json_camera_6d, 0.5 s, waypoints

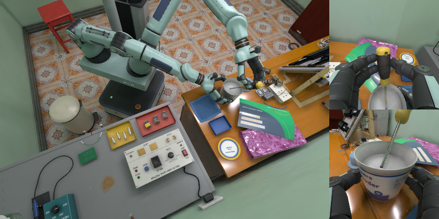R 362 -102 978, 91 33 23, -23 89 -40, 94, tips 0 -59 177, 15 58 178, -15 57 178. L 417 -121 812, 33 94 12, -87 35 -33, 26, tips 0 24 176, 15 -25 178, -15 -25 178. Camera 896, 0 -41 -91
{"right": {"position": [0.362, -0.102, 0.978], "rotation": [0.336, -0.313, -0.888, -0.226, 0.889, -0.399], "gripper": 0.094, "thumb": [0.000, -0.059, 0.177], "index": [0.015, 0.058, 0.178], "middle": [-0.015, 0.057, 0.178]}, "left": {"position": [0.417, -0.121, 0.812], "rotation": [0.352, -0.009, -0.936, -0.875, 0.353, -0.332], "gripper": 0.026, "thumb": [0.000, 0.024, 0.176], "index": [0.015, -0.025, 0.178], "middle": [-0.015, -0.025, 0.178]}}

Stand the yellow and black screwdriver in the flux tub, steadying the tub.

{"right": {"position": [0.362, -0.102, 0.978], "rotation": [0.336, -0.314, -0.888, -0.226, 0.889, -0.399], "gripper": 0.079, "thumb": [0.000, -0.019, 0.169], "index": [0.015, 0.024, 0.173], "middle": [-0.015, 0.024, 0.173]}, "left": {"position": [0.410, -0.103, 0.865], "rotation": [0.385, 0.032, -0.922, -0.866, 0.359, -0.349], "gripper": 0.012, "thumb": [0.000, -0.011, 0.158], "index": [0.015, 0.004, 0.166], "middle": [-0.015, 0.004, 0.166]}}
